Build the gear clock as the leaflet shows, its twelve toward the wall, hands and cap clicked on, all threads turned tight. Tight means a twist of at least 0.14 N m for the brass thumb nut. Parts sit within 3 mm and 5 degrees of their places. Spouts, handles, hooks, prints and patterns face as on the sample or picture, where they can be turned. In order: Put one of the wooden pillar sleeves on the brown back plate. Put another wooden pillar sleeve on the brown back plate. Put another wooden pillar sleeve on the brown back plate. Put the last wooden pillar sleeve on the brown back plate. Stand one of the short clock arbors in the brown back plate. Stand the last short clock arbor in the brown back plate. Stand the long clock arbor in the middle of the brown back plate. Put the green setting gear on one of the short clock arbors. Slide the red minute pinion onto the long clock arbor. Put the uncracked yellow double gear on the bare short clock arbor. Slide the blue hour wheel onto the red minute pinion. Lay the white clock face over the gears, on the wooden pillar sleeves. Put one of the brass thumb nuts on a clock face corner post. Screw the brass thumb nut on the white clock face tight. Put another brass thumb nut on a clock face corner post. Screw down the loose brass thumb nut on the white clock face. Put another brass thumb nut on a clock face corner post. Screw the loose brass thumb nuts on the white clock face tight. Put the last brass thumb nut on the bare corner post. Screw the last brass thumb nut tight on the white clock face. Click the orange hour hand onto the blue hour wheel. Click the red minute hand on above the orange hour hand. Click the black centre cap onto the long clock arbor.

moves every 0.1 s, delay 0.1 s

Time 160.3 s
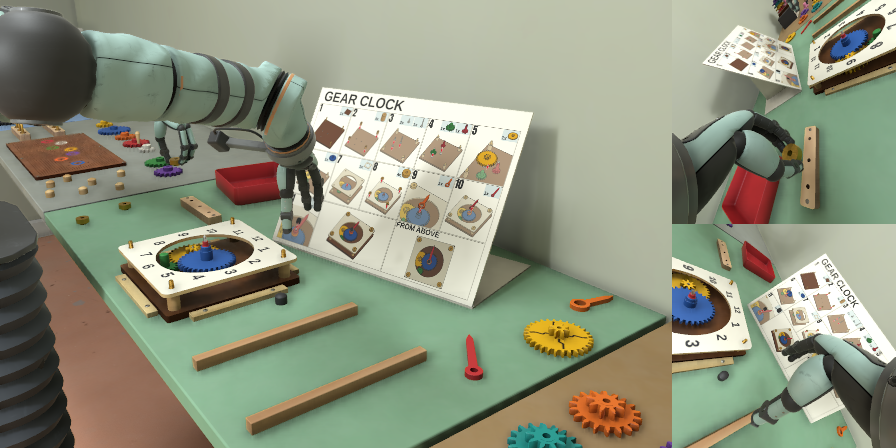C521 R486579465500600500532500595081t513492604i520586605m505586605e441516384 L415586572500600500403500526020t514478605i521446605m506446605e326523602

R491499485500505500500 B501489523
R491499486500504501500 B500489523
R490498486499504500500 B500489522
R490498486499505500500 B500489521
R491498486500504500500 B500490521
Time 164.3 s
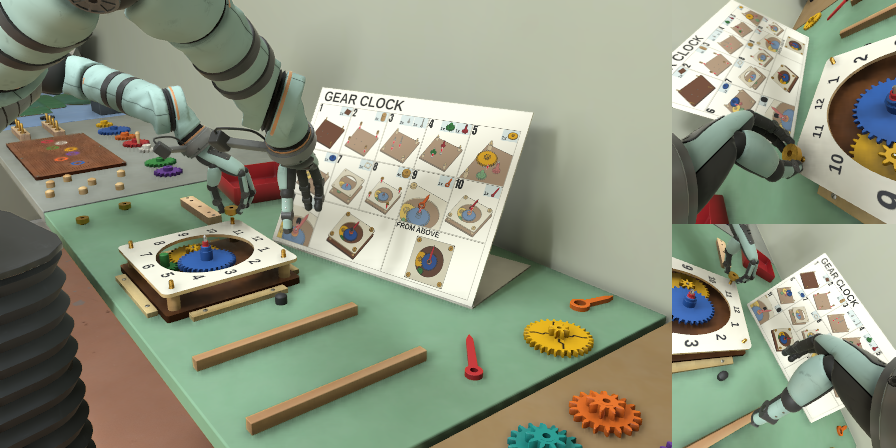C521 R487579465500600500532500595081t513492604i520586605m505586605e455495387 L450598528500600500400500498020t513478605i521446605m506445605e363539564

hold
hold
hold
L498498501
hold
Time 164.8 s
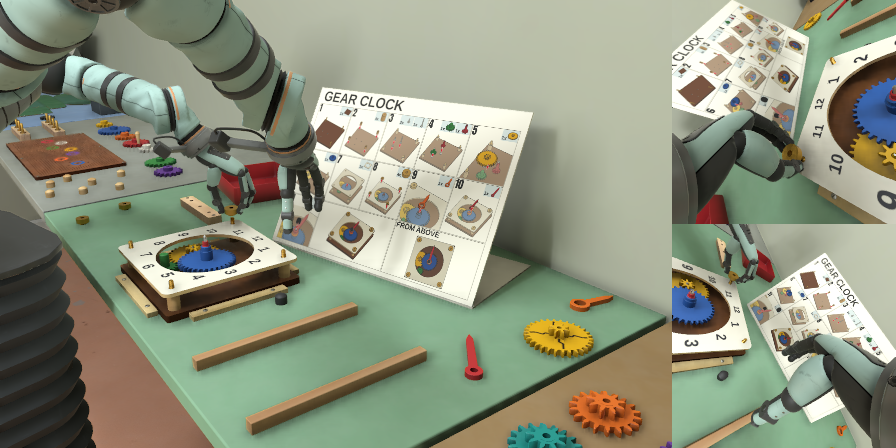C521 R487579465500600500532500595081t513492604i520586605m505586605e455495387 L450598528500600500400500498020t514478605i519445606m506445605e363539564

hold
hold
L499500500498500500500
L499502501496500500500
L499502501497500500500
L499501500
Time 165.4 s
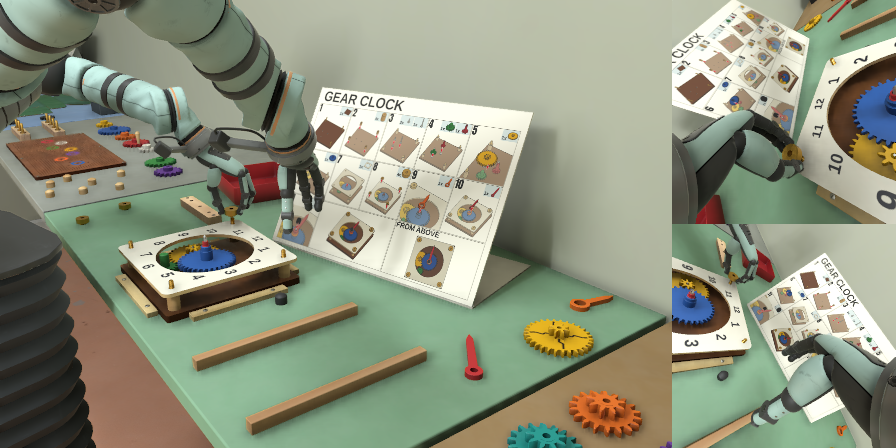C521 R487579465500600500532500595081t513492604i520586605m505586605e455495387 L450599529500600496400500498020t514478605i519445606m506445605e362540564

L499502499
L499503500t500491497i500505498
L498503500
L498503500
hold
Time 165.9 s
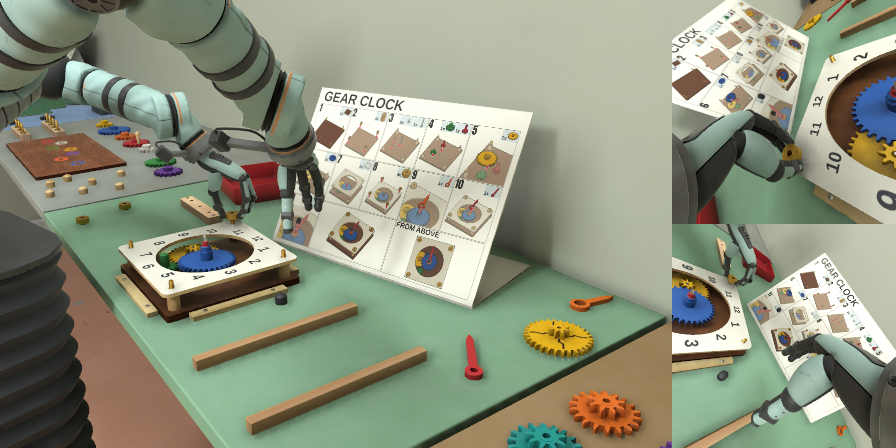C521 R487579465500600500532500595081t513492604i520586605m505586605e455495387 L451601529500600496400500498020t514478604i520446605m506445605e362542564

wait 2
L499499500t500496499i499503499m500501500
Lt500499500i500500501m500501500
L498499500t500501500i500499500m500499500
Lt500501500i500498500m500498500
Lt500502500i500498500m500497500
Lt500503500i500497500m500497500
Lt500508500i500491500m500491500
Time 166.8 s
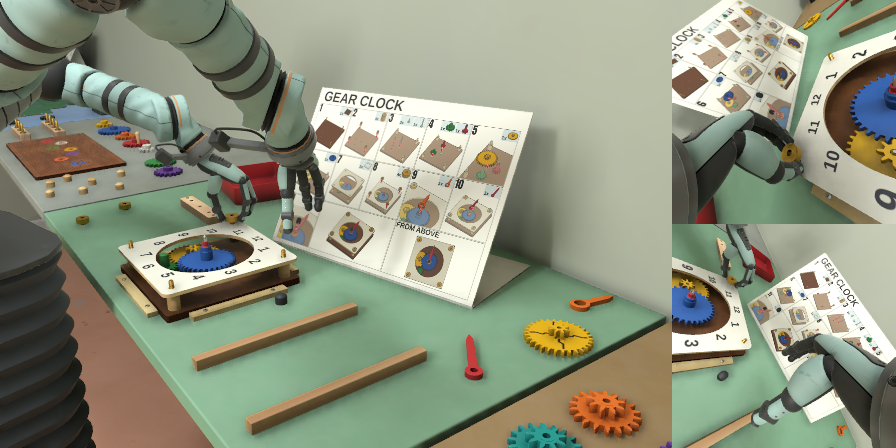C521 R487579465500600500532500595081t513492604i520586605m505586605e455495387 L450602529500600496400500498026t513481604i520443606m506442605e362542564

L500499499t500513500i500486500m500486500
L505500494502500500500t500510500e510497492
L510500491504500500500
L509499498504499500500
L505499507
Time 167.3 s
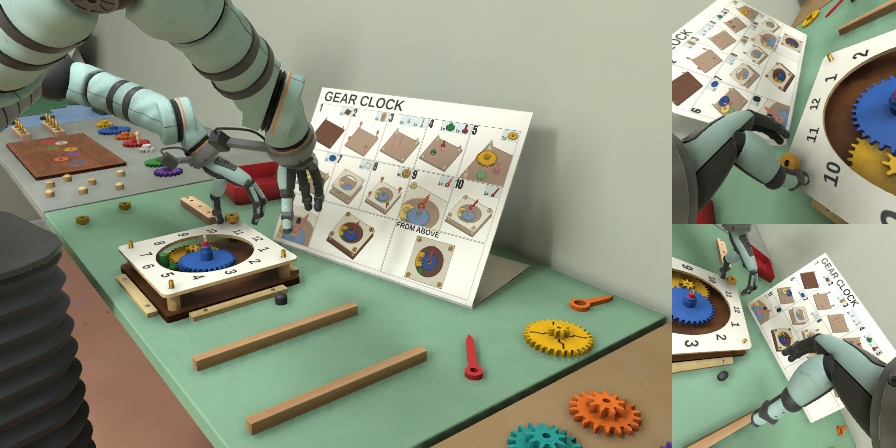C521 R487579465500600500532500595081t513492604i520586605m505586605e455495387 L454602527500600499400500497051t513492604i520429606m506429605e366541561

L504499513t499500500
L506498515
L511498511t497495500
L515499503
L515498494t500494501
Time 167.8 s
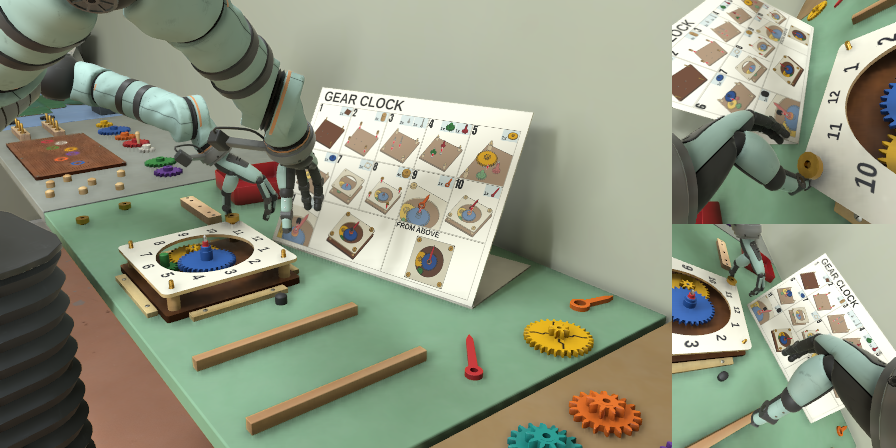C521 R487579465500600500532500595081t513492604i520586605m505586605e455495387 L459603533499600500400499497055t511496604i520429606m506428605e369541558

L511498487
L502498484
L494498483500500499500t504498500
L487498487t504501500
L482499494t504505500
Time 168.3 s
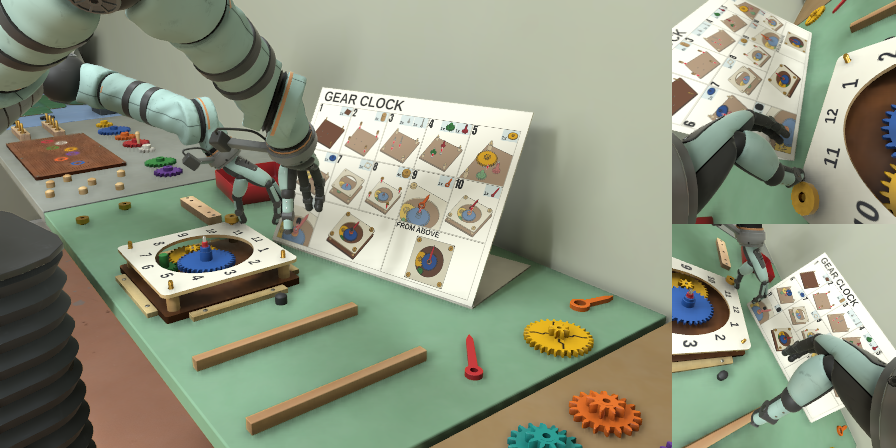C521 R487579465500600500532500595081t513492604i520586605m505586605e454495387 L461602525500600500400500497045t513486605i520429606m506428605e371542555

L482499503t502507500
L484499511t499509500
L490499516t496509500
L498499519t492506499
L507499516t492501499
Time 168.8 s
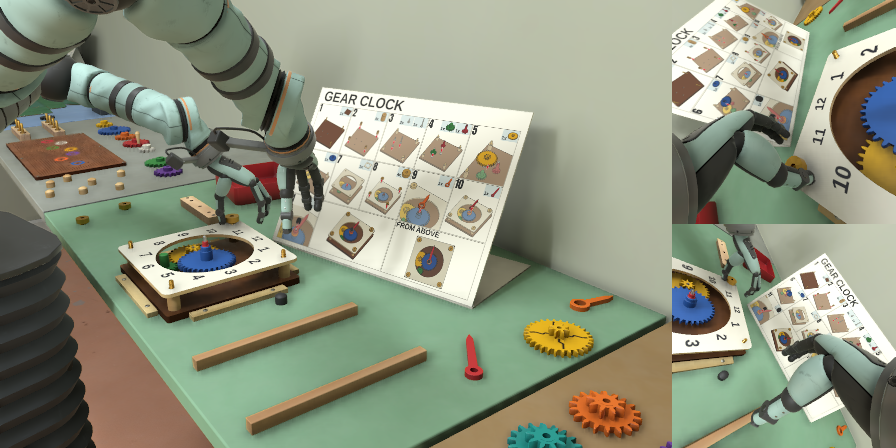C521 R486579465500600500532500595081t513492604i520586605m505586605e455495387 L455602530500600500400500497057t516498605i520429606m506428605e366542560

L513499508t493498499
L515498499t496496500e512497486
L513498492t498496500
L507497486t501496500
L500498483t504496501
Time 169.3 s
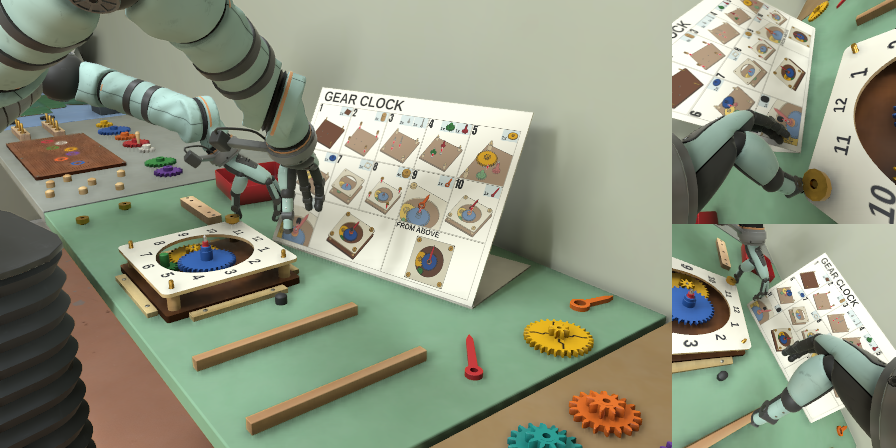C521 R487579465500600500532500595081t513492604i520586605m505586605e455495387 L462603530500600500400500497054t507495604i520429606m506428605e370541555

L492498484t506498501
L485499488t507501501
L481500497t507507501
L480500506t504508500
L485499513t500509500
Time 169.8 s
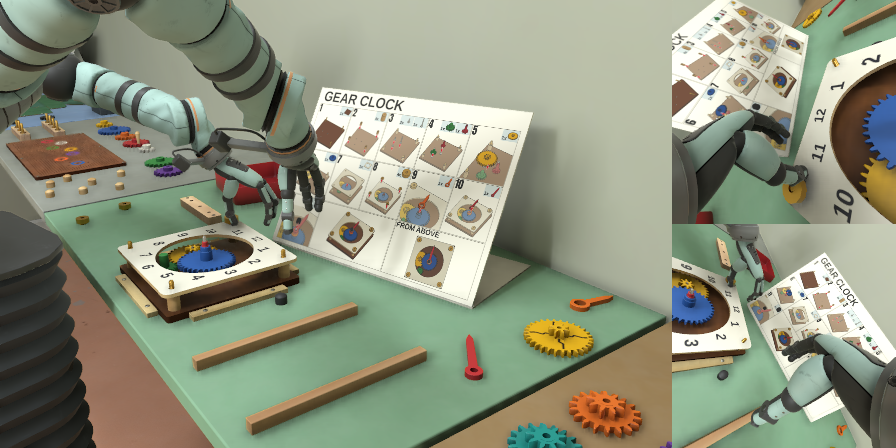C521 R487579465500600500532500595081t513492604i520586605m505586605e455495387 L457602525500600500400500497048t518489605i520429606m506428605e368541558

L493499518t496508500
L502499518t494504500
L510499513t493500500
L514499505t494496500
L514499497t496494500
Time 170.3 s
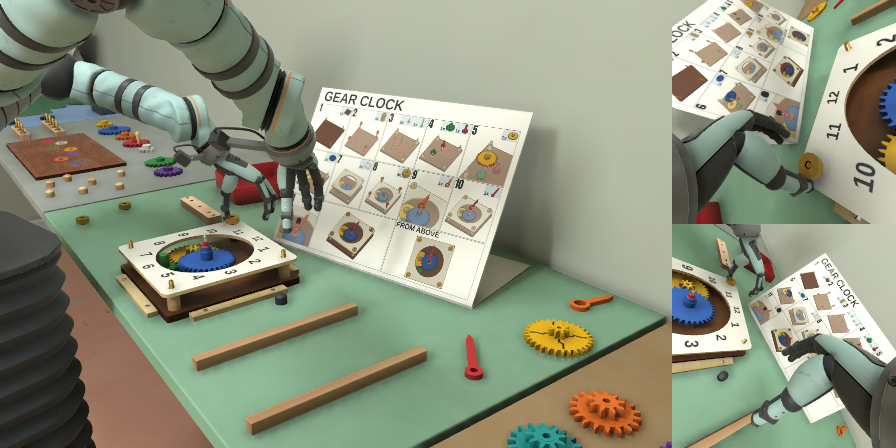C521 R487579465500600500532500595081t513492604i520586605m505586605e455495387 L459602533500600500400500497058t511499604i520429606m506428605e368541558

L511498489t499494500
L505498484t502494500
L497498484t505495500
L489498485t507498501e500497501
L483498491t508502501
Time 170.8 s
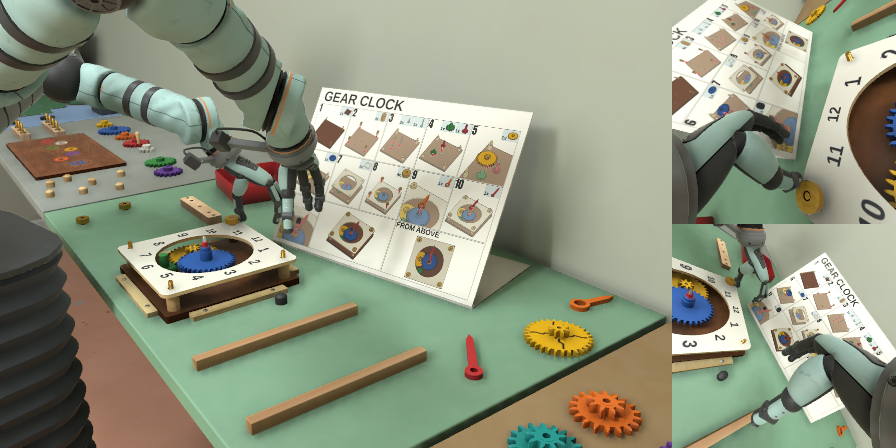C521 R487579465500600500532500595081t513492604i520586605m505586605e455495387 L462602526500600500400500497043t507484603i520429606m506428605e371541554

L480499497t509508501
L481500506t507513501
L484501513t504519501
L487501515t497521501
L487501514t491524501
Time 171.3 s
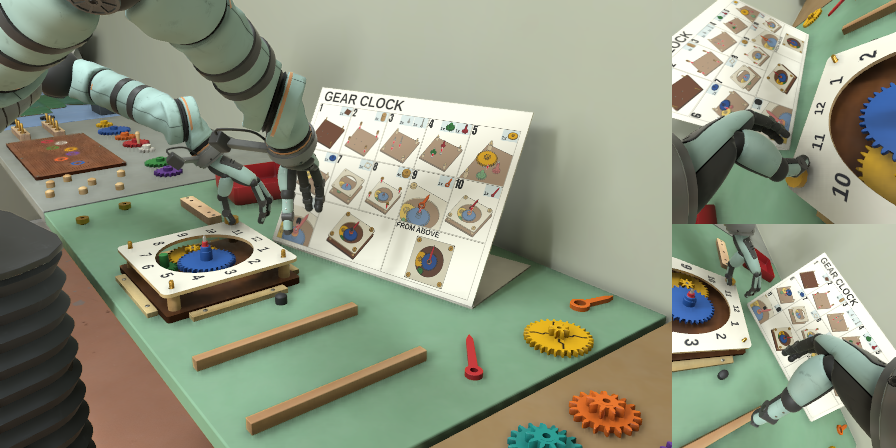C521 R487579464500600500532500595081t513492604i520586605m505586605e455495387 L455602527500600500400500497039t527480603i520429606m506428605e366540560

L486501507t487526500
L486499501t485521498
L492498497t493500500
L497499497t497491501
Lt499489501
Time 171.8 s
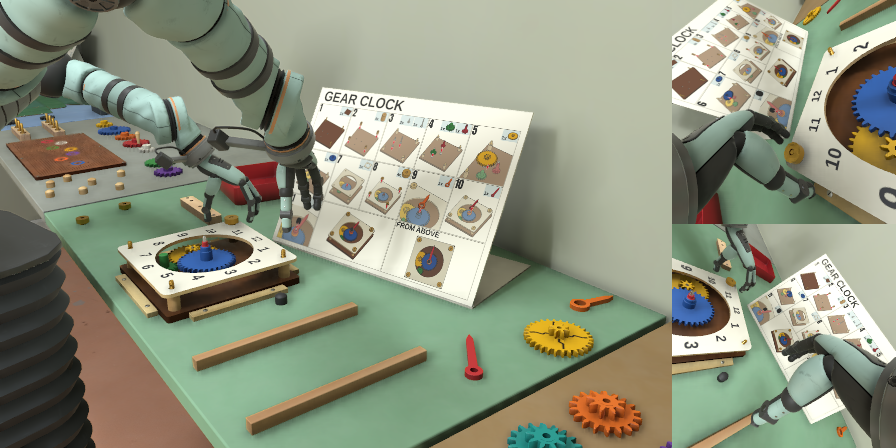C521 R486579465500600500532500595081t513492604i520586605m505586605e455495387 L450602529500600500400500497059t512500604i520429606m506428605e364541563

hold
L500498499
L504498489
L509498479
L517498480
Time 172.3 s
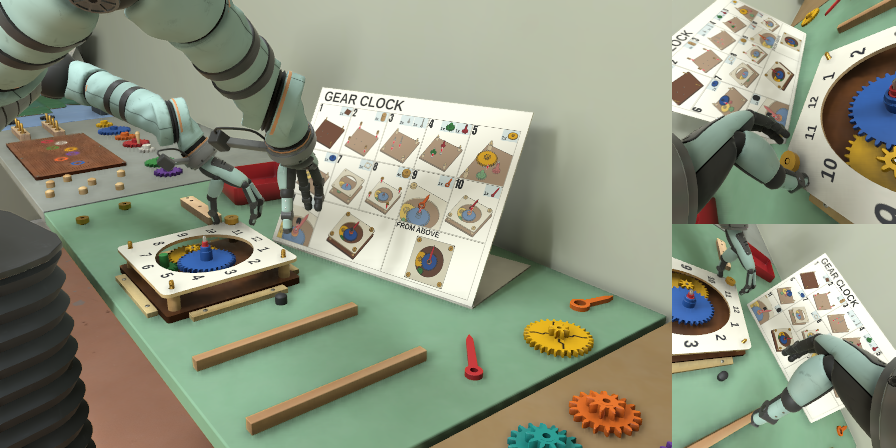C521 R487579465500600500532500595081t513492604i520586605m505586605e455495387 L452602525500600500400500497052t512493604i520429606m506428605e365541561

L524498489
L522498503
L515498515
L502498512
L491499503
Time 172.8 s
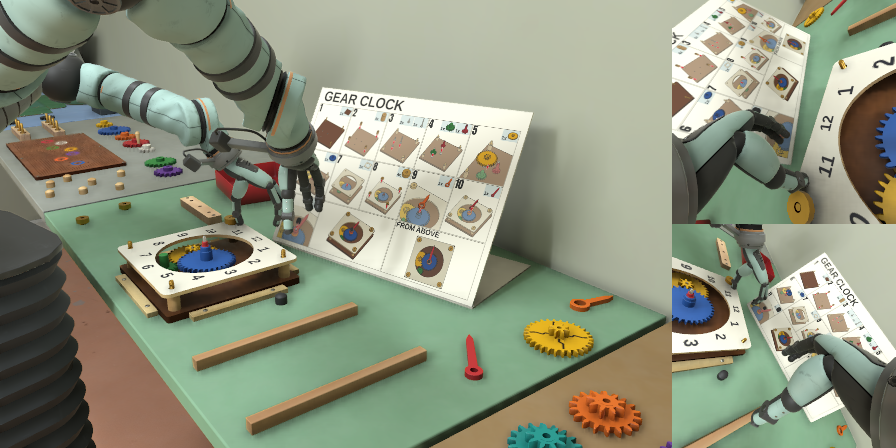C521 R487579465500600500532500595081t513492604i520586605m505586605e455495387 L463602525500600500400500497052t512493604i520429606m506428605e373541552

L484499499
L481499499t500504500e492497513
L482499506t498507500
L486498513t497508500
L493499518t494512500
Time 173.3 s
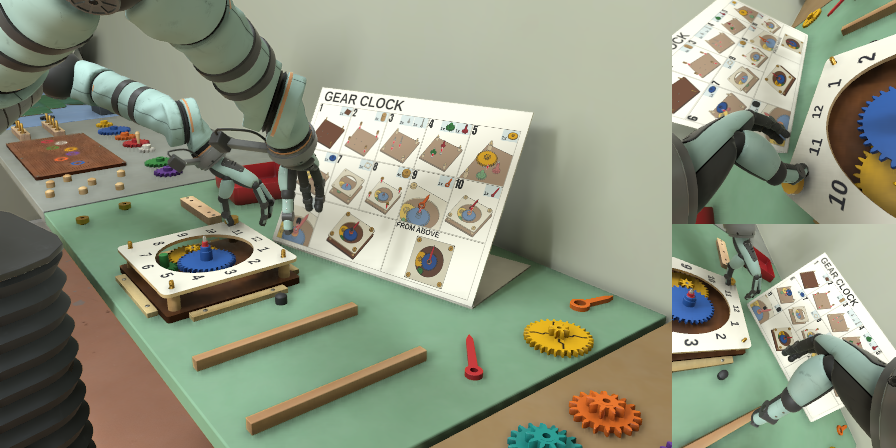C521 R487579465500600500532500595081t513492604i520586605m505586605e454495387 L456602525500600500400500497044t519485604i520429606m506428605e369540558

L499499521t490512500
L501499521t488513500
L498499518t482512500
L487499506t476510500
L478500494t472508500
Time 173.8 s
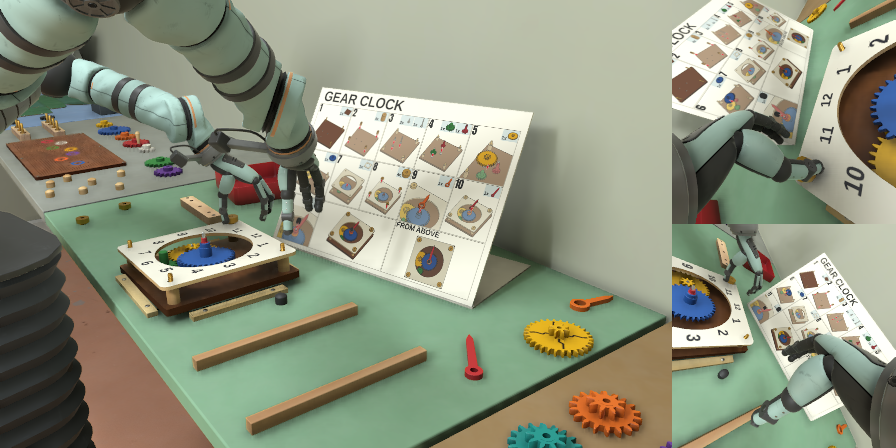C521 R487579464500600500532500595081t513492604i520586605m505586605e455495387 L454602530500600500400500496054t527495604i520429606m506428605e365540562

L483500492t477506498
L493498494t495496500
Lt504493501
Lt506493501
hold
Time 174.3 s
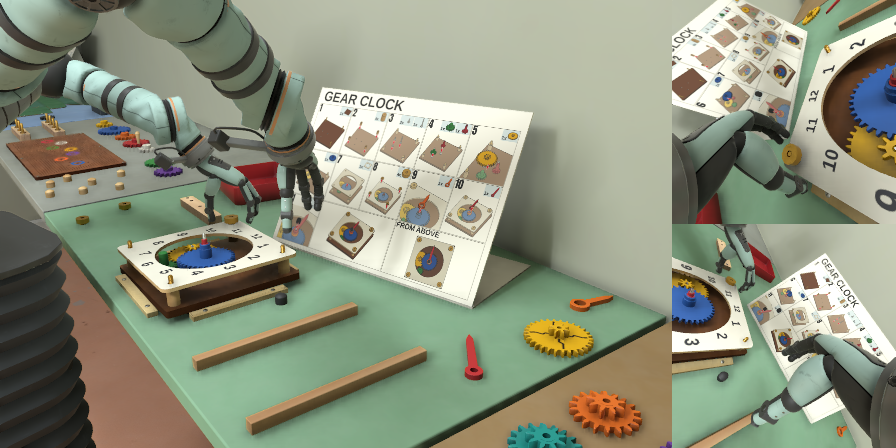C521 R487579465500600500532500595081t513492604i520586605m505586605e455495387 L450602528500600500400500497054t510495604i520429606m506428605e364541563

Lt503498500
L498499502t501496500i500505500m500506500
Lt501491500i500510500m500511500
Lt500488500i500512500m500512500
L498498500t500489500i500512500m500512500
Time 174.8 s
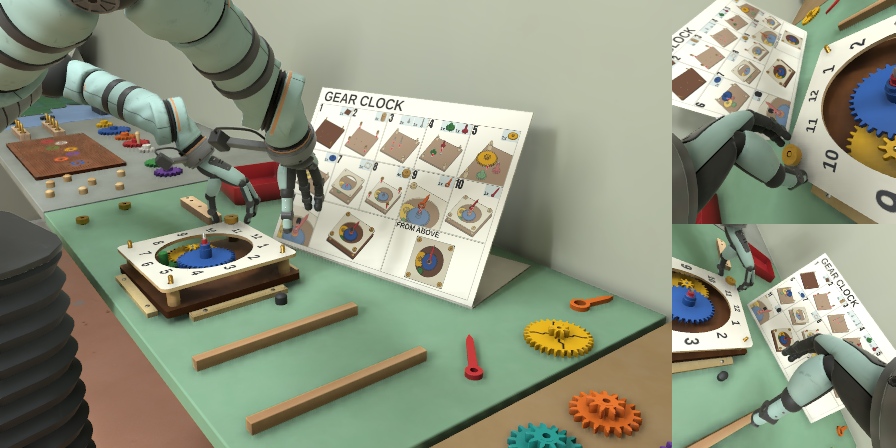C521 R487579465500600500532500595081t513492604i520586605m505586605e455495387 L450603528500600500400500497037t513486605i520435606m506438605e364541563

Lt500490500i500501499m500511500
Lt500490500m500506500
Lt500500499i499506499m500500499
Lt501492498i499512499m499503498
Lt502481493i499516497m499510495
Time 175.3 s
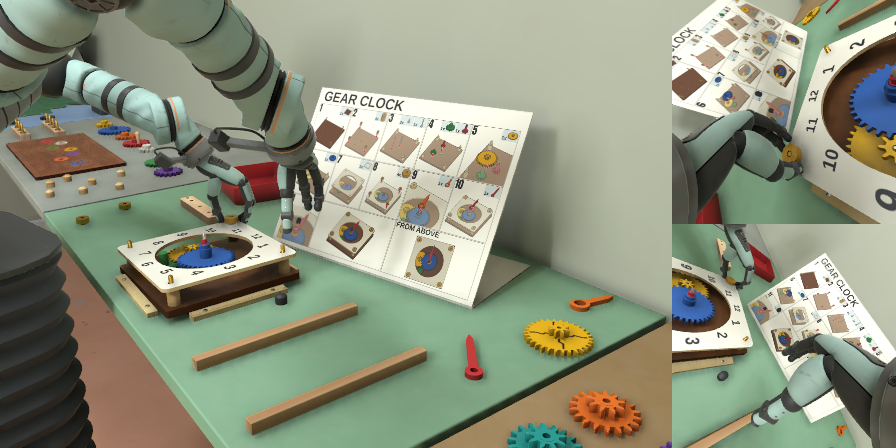C521 R486579465500600500532500595081t513492604i520586605m505586605e455495387 L450602529500600500400500497024t513479604i520441605m506445605e363541563

Lt503471488i498517495m499515493
Lt502476490i499511496m499513494
Lt501481494i499510498m500511496
Li499510497m500511496
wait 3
Lt502477492i498510497m499512495
Lt502474490i498512496m499514494
Lt502476491i498511496m499513494
Lt501481493i498509497m500511495
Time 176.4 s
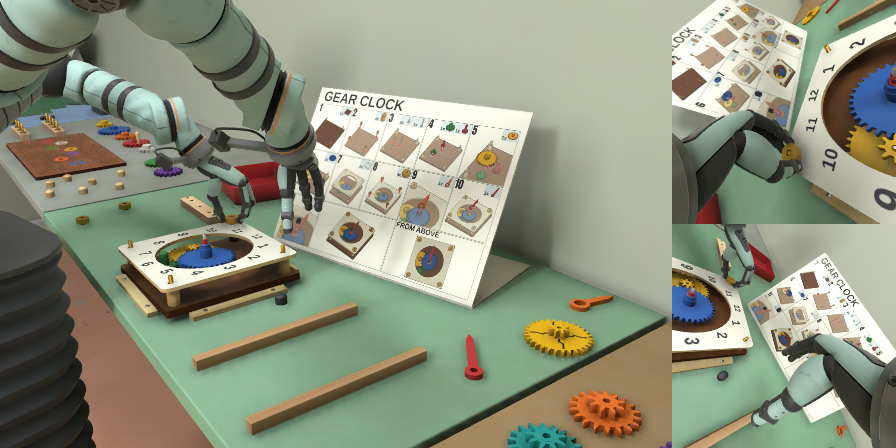C521 R487579465500600500532500595081t513492604i520586605m505586605e455495387 L450603529500600500400500497018t513477604i520446605m505447605e363541563

hold
L498499500500505500500
L498499499500512500500
L498498499500516500500
L498498499500518500500t500477492i499511496m499512495
L498498499500518500500t500475490i498514495m499512494
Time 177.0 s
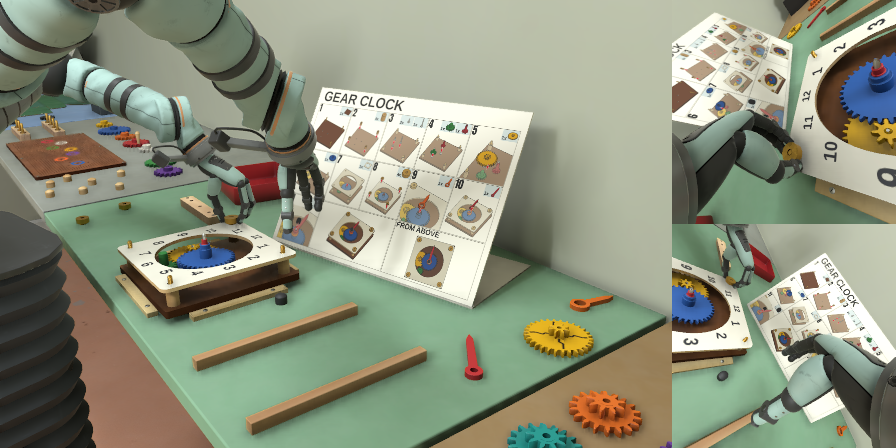C521 R487579465500600500532500595081t513492604i520586605m505586605e455495387 L450603529500600500402500519018t514477604i520445605m505448605e363540564

L498498500500518500500t500472489i498516495m499513494
L498498499500519500500t499473489
L498498499500519500500i498516494
L498499499500518500500t496473489i498517494
L498499499500518500500
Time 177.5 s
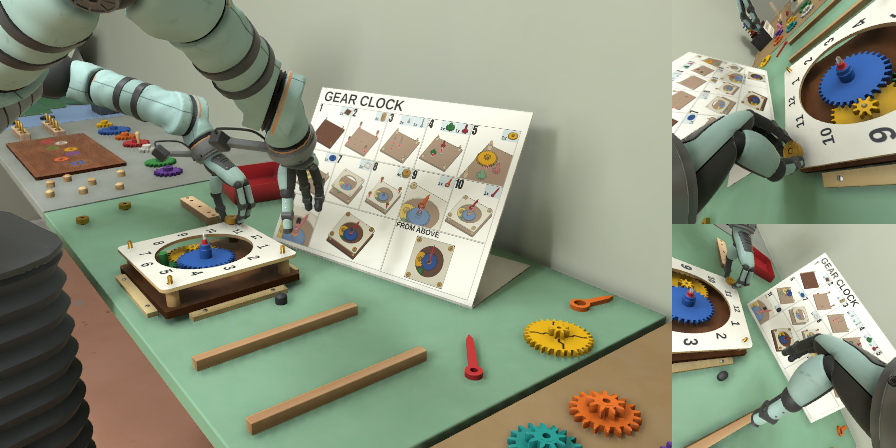C521 R487579465500600500532500595081t513492604i520586605m505586605e454495387 L451602529500600500412500548016t519476604i518444605m504451604e363541564

L497498499500515500500t493474488m501509495
L497498498500508500500
Lt490475489i500519493m501508496
Lt489474489
hold
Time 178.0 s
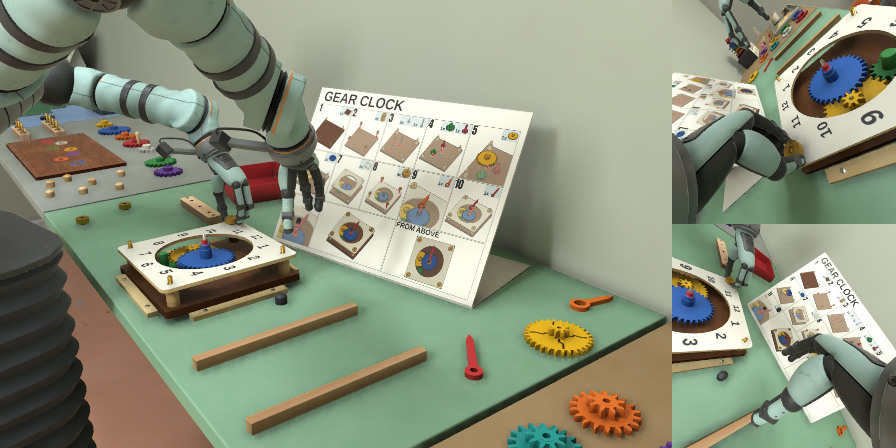C521 R487579465500600500532500595081t513492604i520586605m505586605e454495387 L451602529500600500421501561015t520475604i519444605m505452604e364544562

L496498498500504500500t488474488
L496498499500510500500
L497499499500514500500t489474488i498517494m500511494
L497499500501515500500
L497498500501515501500
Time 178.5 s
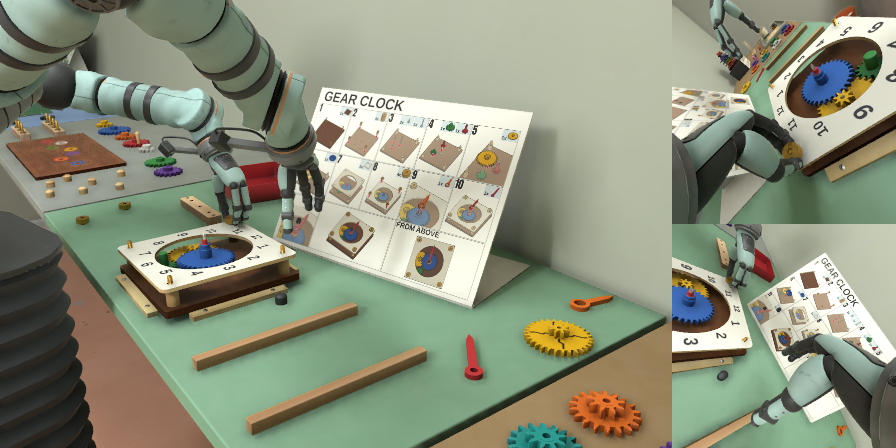C521 R487579465500600500532500595081t513492604i520586605m505586605e454495387 L451603528501600500433501574017t515476604i521445605m505448605e365546559

L497498500500515501500
L497498499500516500500
L497498499501516500500
L497498499501512500500
L497498499500507500500t490474488m500511495
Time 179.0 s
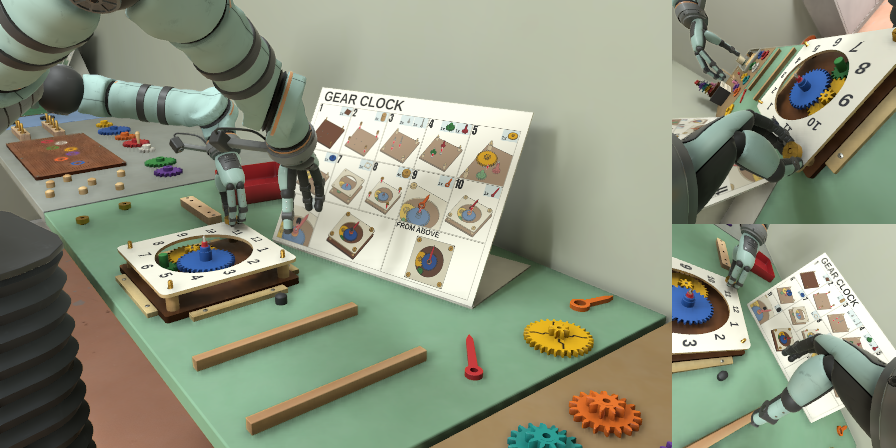C521 R487579465500600500532500595081t513492604i520586605m505586605e454495387 L451603529500600500452500588017t516476604i521445605m505449604e369547554

L496498499500503500500
hold
L496498499
Lt498488496i498508497m500505498
L495498499t504501500i499500500m500499500
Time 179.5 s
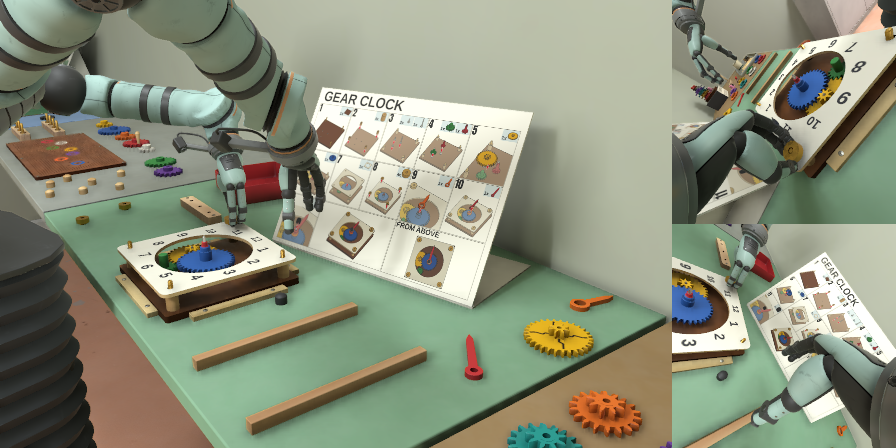C521 R487579465500600500532500595081t513492604i520586605m505586605e454495387 L451603528501600500455501589012t505472602i521445605m505451604e371547552

Lt507504501i500499500m500498500
L495498500t505503501i501498500m500497500
Lt503502500i501498500m500497500
Lt502503500i500498500m500497500
Lt502508501i500492500m500488501
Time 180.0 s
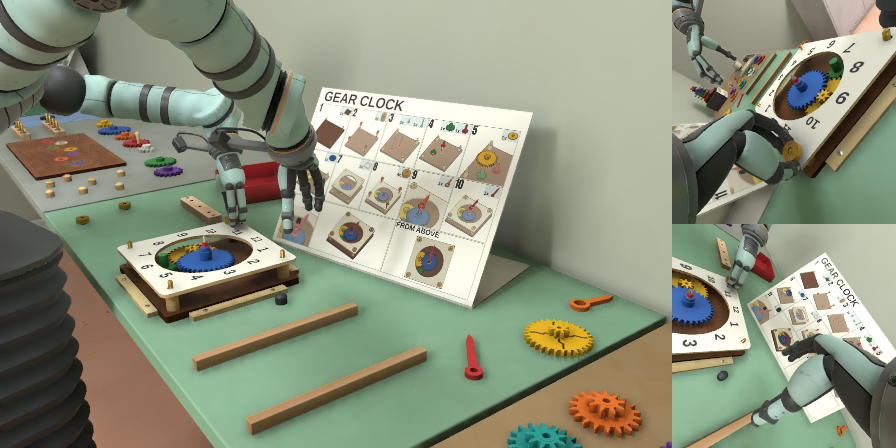C521 R487579465500600500532500595081t513492604i520586605m505586605e454495387 L451603529501600500456501590022t512478603i521441605m505447604e371547552

Lt501509501i500492500m501484501
Li499495500m501484501
Lm500495500
Lm500501500
hold
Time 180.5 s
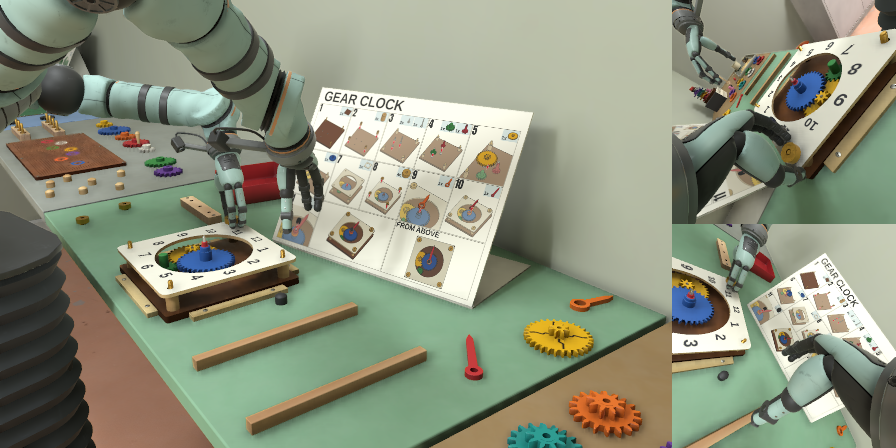C521 R487579465500600500532500595081t513492604i520586605m505586605e455495387 L450603528500600500456500590041t512487604i520434605m505432605e371547552

L498498500500496500500
L498497500500488500500e493496510
L498497500500483500500
L498498500500482500500
L498499499500482500500
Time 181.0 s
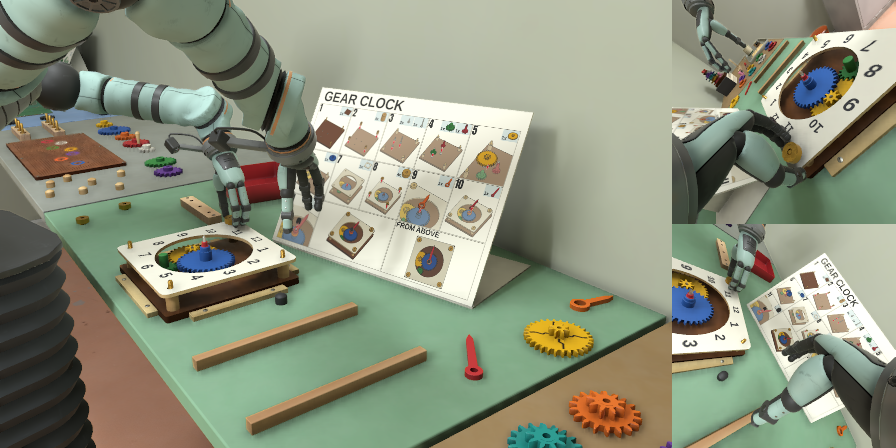C521 R487579465500600500532500595081t513492604i520586605m505586605e455495387 L450603528500600500437500578041t513487604i520434605m505434605e366546558

L499498499500481500500
L499498500500481500500
L498499500500482500500
L498498500500482500500
L498498499500482499500
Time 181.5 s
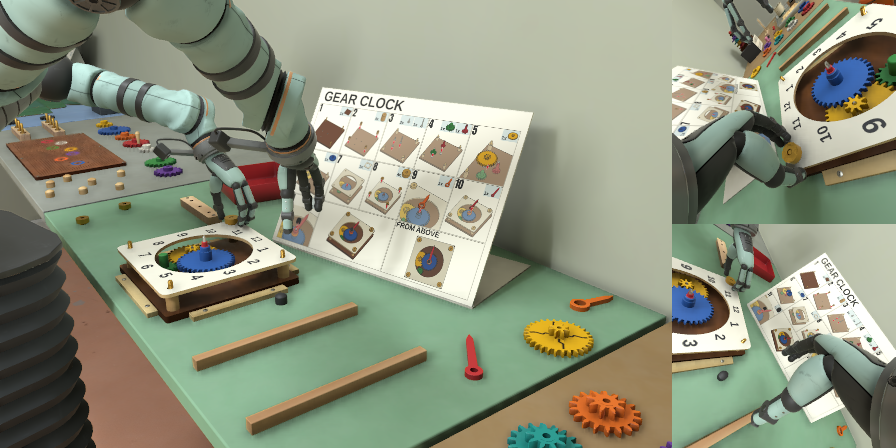C521 R487579465500600500532500595081t513492604i520586605m505586605e455495387 L450602528500600500414500550041t513487604i520434605m505434605e363541563

L498498500500482500500
L499499499499482500500
L499499499500481500500
L498498500500481500500
L498498500500481500500e504496498
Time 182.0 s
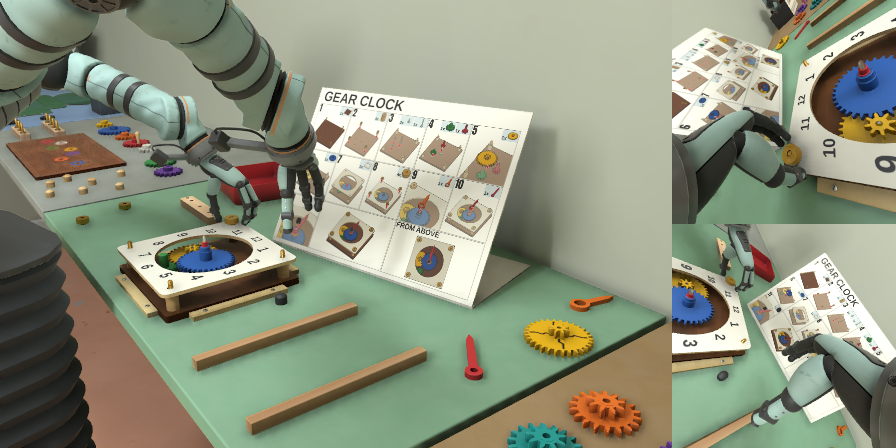C521 R487579465500600500532500595081t513492604i520586605m505586605e455495387 L450603528500600500402500521041t513487604i520434605m505434605e364537564

L499498500500481500500
L499498499500486500500
hold
hold
L498499500500499500500
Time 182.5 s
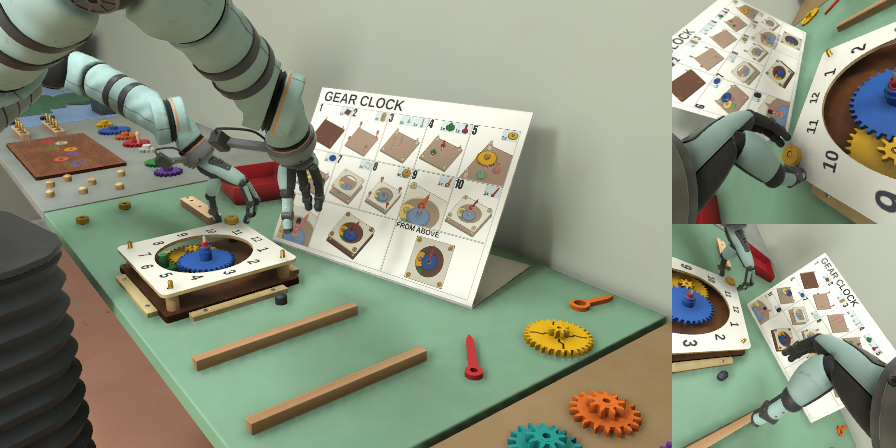C521 R487579465500600500532500595081t513492604i520586605m505586605e455495387 L450602528500600500400500498041t513487604i520434605m505434605e365536563

hold
hold
hold
L499498500500501500500t500494500i500505500m500505500
Lt500489500i500511500m500511500
Lt500488500i500512500m500512500
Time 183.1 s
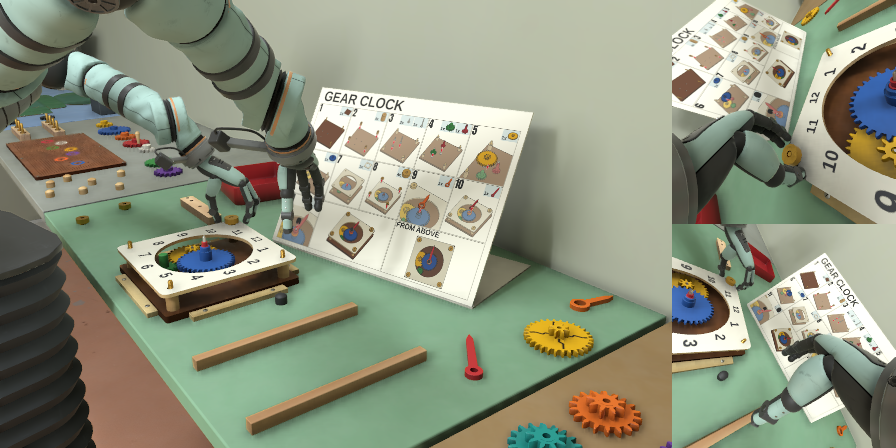C521 R487579465500600500532500595081t513492604i520586605m505586605e455495387 L450602528500600500400500497031t513483604i520439605m505439605e365536563

Lt500490500i500510500m500510500
Lt501495499i500501499m500500499
Lt502484495i499505498m500504497
Lt503473488i498510495m499509494
Lt503473488i498512495m499511494
Lt502472488i498517494m499514494
